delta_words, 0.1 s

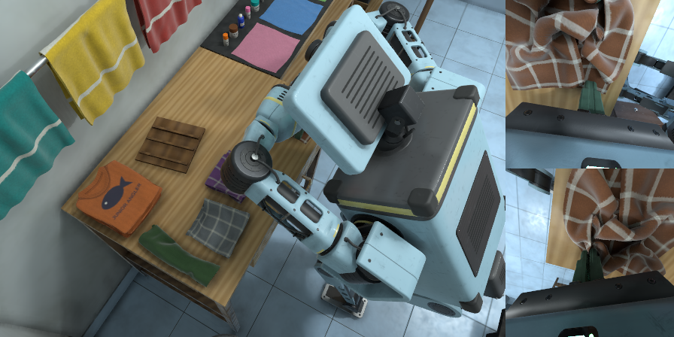R 183 997 792, 1 100 0, -100 1 -5, 4. L 128 997 664, 0 100 0, 86 0 -52, 0. Base. Camera 1811, -1 88 48, 100 2 0

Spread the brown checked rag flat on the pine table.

R down 2 tipaway 0 open 1 L right 3 up 11 near 2 open 13 B500500500
